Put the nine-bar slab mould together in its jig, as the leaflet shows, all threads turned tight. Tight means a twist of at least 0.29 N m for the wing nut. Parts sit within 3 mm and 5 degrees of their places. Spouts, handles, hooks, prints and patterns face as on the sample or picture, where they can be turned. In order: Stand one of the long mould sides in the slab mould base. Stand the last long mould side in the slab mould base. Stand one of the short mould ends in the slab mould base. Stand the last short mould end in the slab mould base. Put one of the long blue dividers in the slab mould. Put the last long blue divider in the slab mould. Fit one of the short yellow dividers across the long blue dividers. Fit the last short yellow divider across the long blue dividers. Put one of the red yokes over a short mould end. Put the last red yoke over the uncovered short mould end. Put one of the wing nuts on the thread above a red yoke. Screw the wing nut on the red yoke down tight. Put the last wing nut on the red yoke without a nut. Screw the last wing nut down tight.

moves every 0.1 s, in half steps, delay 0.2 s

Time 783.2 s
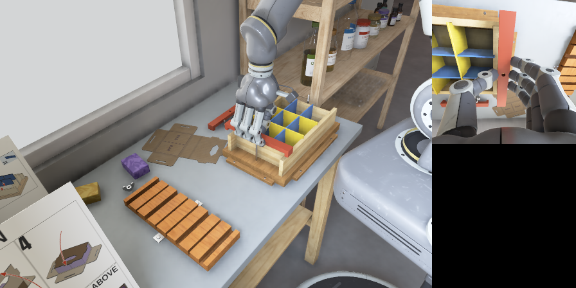C538 R519637433496600496435494424020t500476675i530520678m500520678r470519678e568488398

hold
hold
hold
R500506497510500490500
R497512494518500484500
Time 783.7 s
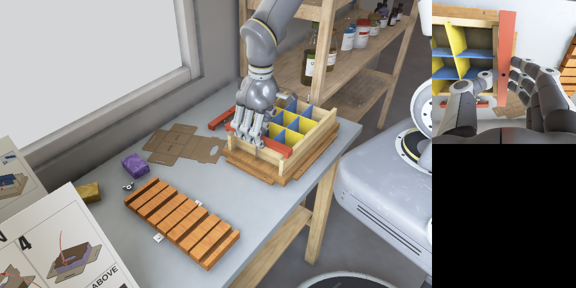C538 R519638433496600496435494424020t500476675i530520678m500520678r470519678e567489399

R496514496514500489500
R499512501
R501512501501500499500
R500510500
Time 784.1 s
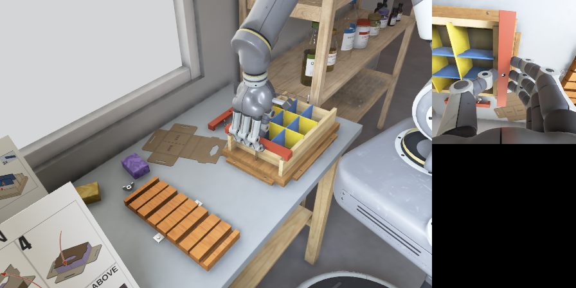C538 R519640432503600504435505424020t500477675i530520678m500520678r470519678e561490395

R500508500
R500504500
hold
hold
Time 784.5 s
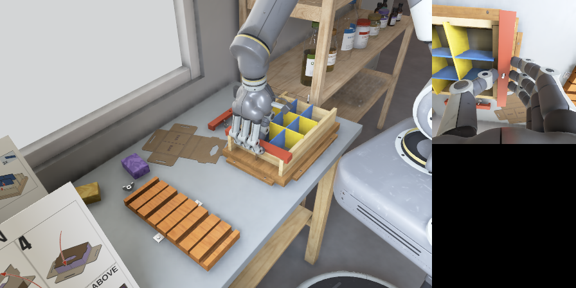C538 R519642432504600505435506424020t500477675i530520678m500520678r470519678e559491396

R500498500t500506498i500496499m500497499r500495498
R500496500t500501500i500499500m500499500r500499500
R500496500t500499500i500501500m500502500r500502500
R500494500t500498500i500503500m500503500r500503500
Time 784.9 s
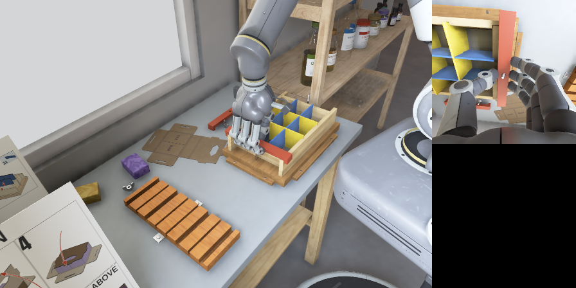C538 R519642432504600505435506424020t500476675i530520678m500520678r470519678e559491396

R500486500t500497500i500504500m500504500r500504500
R500476500t500496500i500504500m500504500r500504500
R500470500t500498500i500504500m500504500r500505500
R501470501t500498500i500503500m500503500
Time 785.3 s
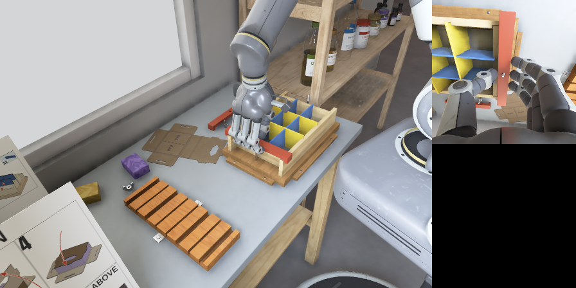C538 R519641432504600505435506424026t500474676i530523678m500523678r470522678e560490395

R501484501
R500496500
R500500500
hold
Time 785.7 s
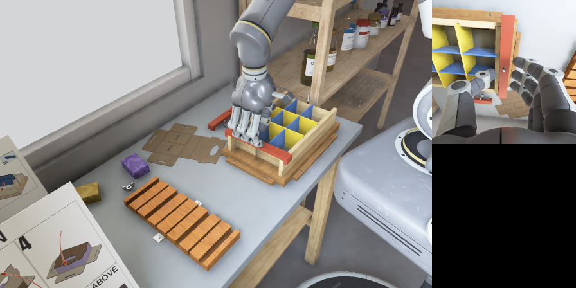C538 R519635432504600505435506424033t500471676i530527678m500527678r470527678e564488393

R500498500
R499490507500506500500
R495484520499512501500
R489486548499530501500
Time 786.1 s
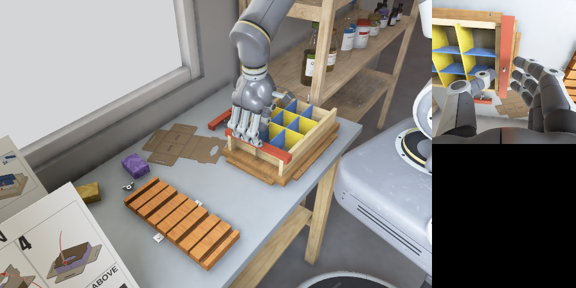C538 R519635432504600505435506424033t500471676i530527678m500527678r470527678e564488393

R484492574497548503500
R477496592497560503500e468526539
R477498601497566503500e462532541
R474500601499566504500
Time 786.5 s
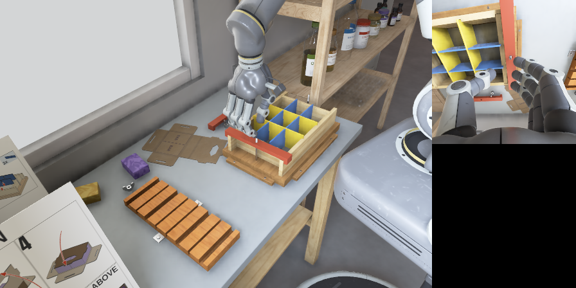C538 R516632442504600503420504441033t500471676i530527678m500527678r470527678e563489396

R476500602500566506500
R476500605501568504500
R477500604501568504500
R474502601503566506500
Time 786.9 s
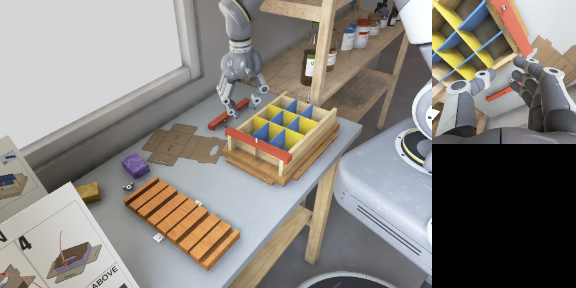C538 R511632465501600499401501488033t500471676i530527678m500527678r470527678e555497406

R476502602503566506500
R477508601503564506500
R478524591504560504500
R485556558504540504500
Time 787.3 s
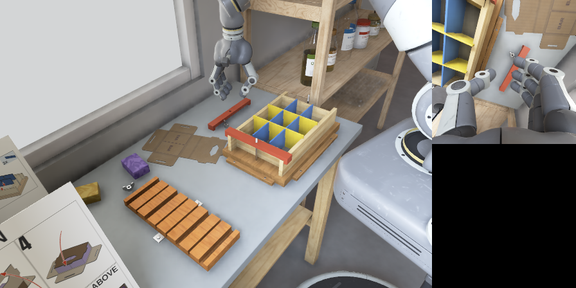C538 R505632488499600500408499539033t500471676i530527678m500527678r470527678e547508417

R493582527503516503500
R499580507503504500500
R500564500
R500540497
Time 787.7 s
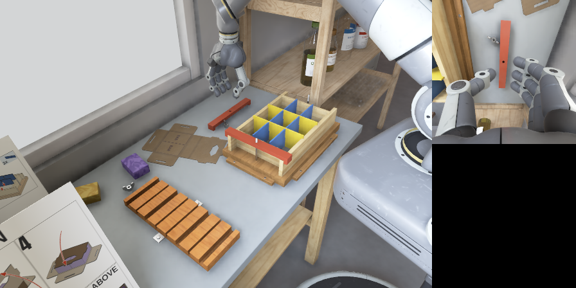C538 R502643502497600502425497566033t500471676i530527678m500527678r470527678e541521426

R501522499
R501512499
hold
hold
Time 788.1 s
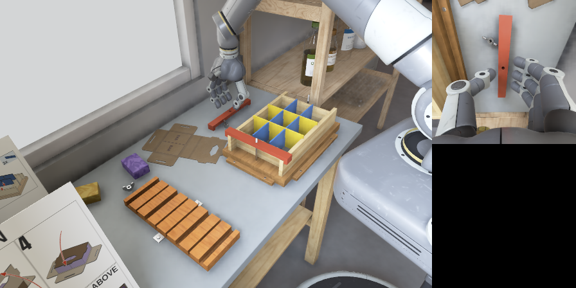C538 R502653502497600503425496566033t500471676i530527678m500527678r470527678e539526428

hold
R499508499499500501500
R499518499
R500524500
R501526499
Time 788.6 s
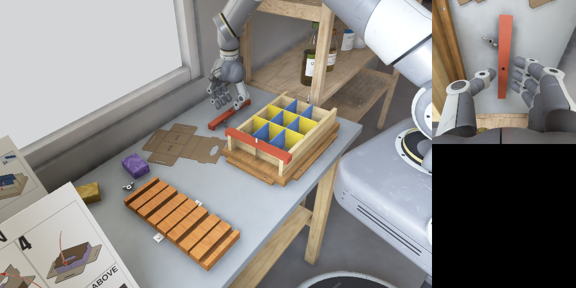C538 R502655502497600503425496566033t500471676i530527678m500527678r470527678e539527429

R501522499501500501500
R500516500
R500508500
R500504500
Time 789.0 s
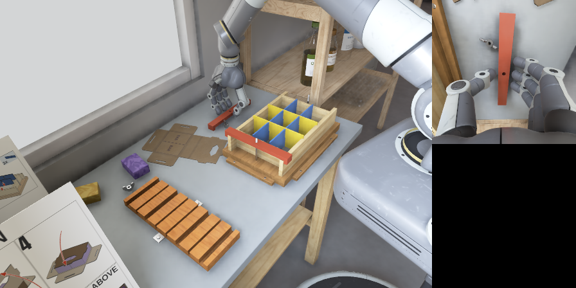C538 R502660501496600503425496566033t500471676i530527678m500527678r470527678e539530430

hold
hold
hold
Rt500505500i500494500m500495500r500495500
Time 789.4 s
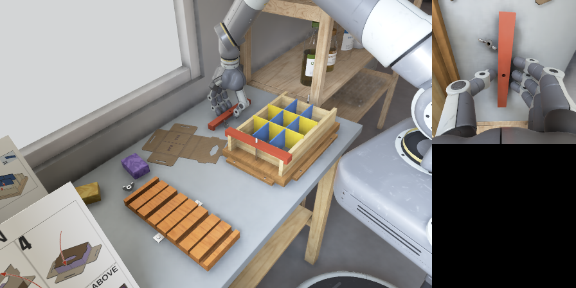C538 R502661501496600503425495566033t500471676i530527678m500527678r470527678e539530430

hold
Rt500505500i500494500m500495500r500495500
Rt500505500i500494500m500495500r500495500
Rt500505500i500494500m500495500r500495500
Rt500499500i500499500m500499500r500499500
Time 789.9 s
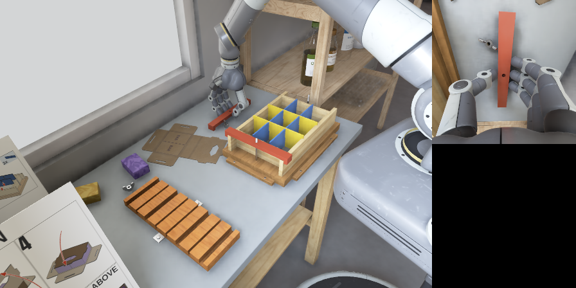C538 R502661501496600503425495566024t500475676i530522679m500522678r470522678e539530430

R500500500t500506498i500497498m500498499r500498499
Rt500511496i500494497m500496498r500495498
Rt500516494i500492497m500493497r500493497
hold
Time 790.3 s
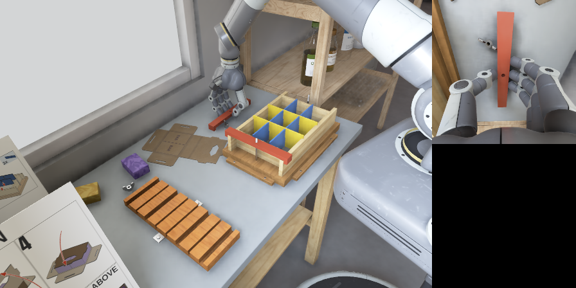C538 R502661501496600503425495566022t500475676i530520678m500520678r470521678e539530430

R500492500m500493498r500493498
R500480500
R500470500e498484487
R500466500
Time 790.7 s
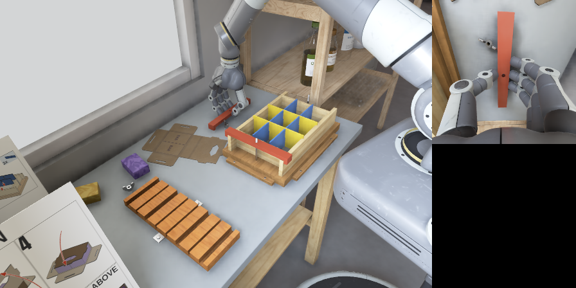C538 R502660501496600503425495566020t500477675i530519678m500520678r470521678e539530430

R500472500
R501486501
R500494500
hold
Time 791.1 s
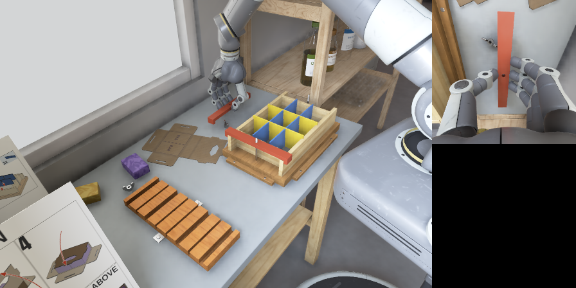C538 R502654502496600503425495566020t500477675i530519678m500520678r470521678e539526428

hold
hold
R500488500
R500468500
R500440500
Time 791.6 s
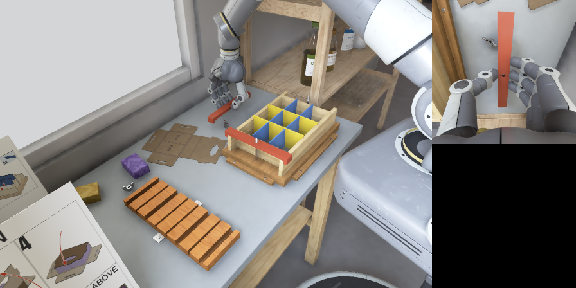C538 R502653501496600503425495566020t500477675i530519678m500520678r470521678e539526428

R503420500
R518414496499512499500
R538422490499528499500
R561452487500542500500
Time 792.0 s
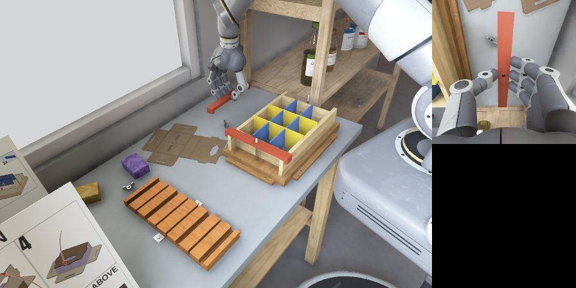C538 R502641502496600503425495566020t500477675i530519678m500520678r470521678e542520424

R575484484500550500500
R580498484500554500500
R580498484500556500500
R582498482499556499500
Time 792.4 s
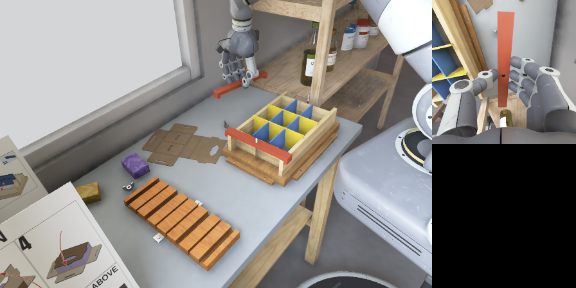C538 R514630499497600504448495585020t500477675i530519678m500520678r470521678e547509418

R579498482499556499500
R579498482501556499500
R579496482501556499500e504484479
R580496484499556499500e503488483
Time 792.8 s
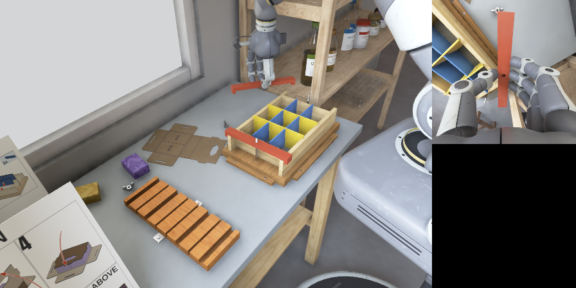C538 R532630495499600505488495599020t500477675i530519678m500520678r470521678e550504413

R579498482499556499500e504490487
R580498484500556497500
R578498484501554499500
R571508485500548500500
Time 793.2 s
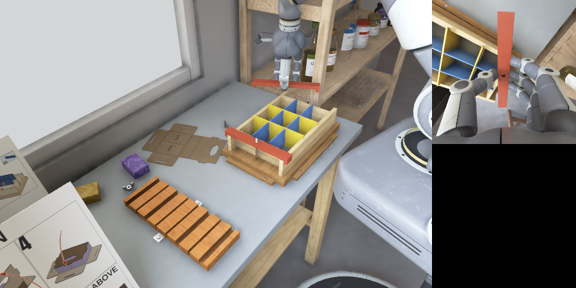C538 R550630491501600505532494595020t500477675i530519678m500520678r470521678e552500409

R559520488499540499500
R535526493499524499500
R513526496500508497500
R503516500
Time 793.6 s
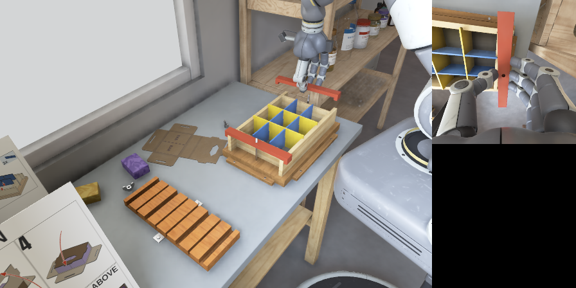C538 R566631488503600505564494576020t500477675i530519678m500520678r470521678e553500409

R500506500500500500500
Rr500492497
hold
hold
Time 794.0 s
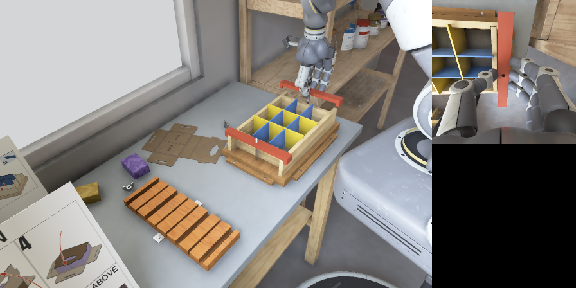C538 R567635487504600504567494574020t500477675i530519678m500520678r470521678e552501411

hold
R500500500
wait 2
R500502500
R500504500
R500506500
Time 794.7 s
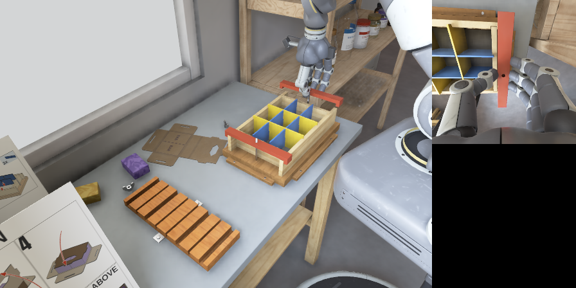C538 R567635487504600504567494574020t500477675i530520678m500520678r470520678e552501411

R499506501
R500508500
R500508500
R500508500
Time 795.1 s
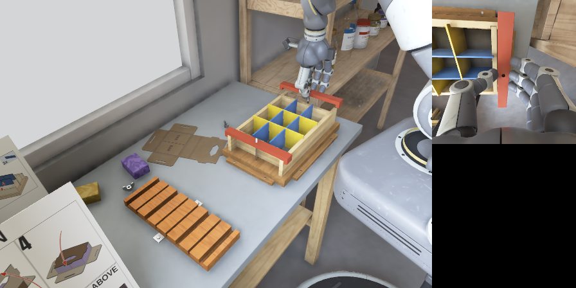C538 R567637487504600504567494574020t500477675i530520678m500520678r470520678e552502412

R500506500501500501500
hold
hold
hold
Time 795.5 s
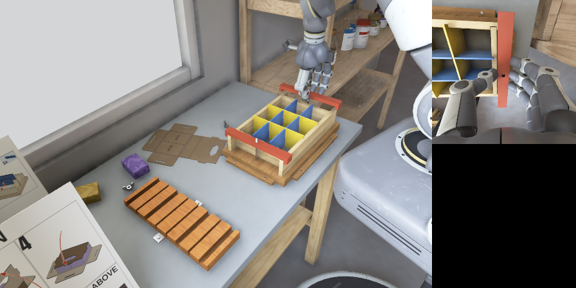C538 R567638487504600505567494574020t500477675i530520678m500520678r470520678e552502412

R501506501489500509500
R504512504480500517500
R504516504485500513500
R501514501
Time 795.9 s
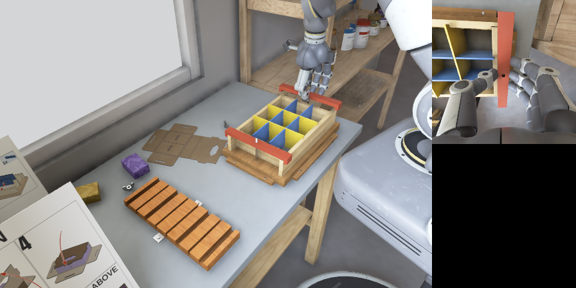C538 R567639487501600502567498574020t500477675i530520678m500520678r470520678e553503415

R499510499
R499510499
R503508500
R501504499
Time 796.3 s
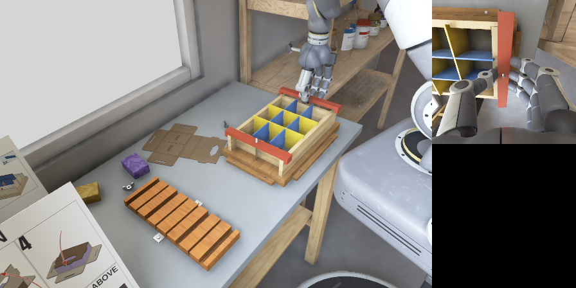C538 R567642488496600495567507574020t500477675i530520678m500520678r470520678e556506420

R500502500
hold
hold
R500500500t500511496i500494498m500495498r500494498
